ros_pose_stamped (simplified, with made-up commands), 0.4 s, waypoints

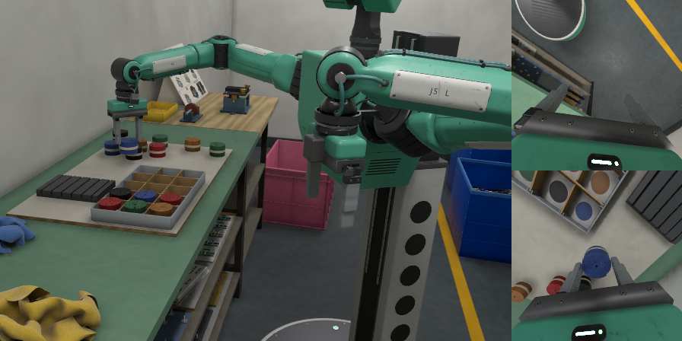R 579 -449 120, 0 0 -100, 95 31 0, 56. L 356 466 268, 0 0 -100, 0 100 0, 110. Base. Camera 726 1153 594, -32 -89 -34, -95 32 5
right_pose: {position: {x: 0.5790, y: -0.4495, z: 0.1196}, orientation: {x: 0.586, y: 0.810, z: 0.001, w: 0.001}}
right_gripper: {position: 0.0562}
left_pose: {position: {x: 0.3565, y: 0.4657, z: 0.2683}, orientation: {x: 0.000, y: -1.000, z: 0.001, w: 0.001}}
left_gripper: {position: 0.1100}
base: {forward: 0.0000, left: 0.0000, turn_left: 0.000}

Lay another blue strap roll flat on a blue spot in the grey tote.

right_pose: {position: {x: 0.5008, y: -0.3259, z: 0.1186}, orientation: {x: 0.589, y: 0.808, z: 0.001, w: 0.001}}
right_gripper: {position: 0.0462}
left_pose: {position: {x: 0.3563, y: 0.4659, z: 0.2682}, orientation: {x: 0.000, y: -1.000, z: 0.000, w: 0.001}}
base: {forward: -0.0001, left: -0.0002, turn_left: 0.000}
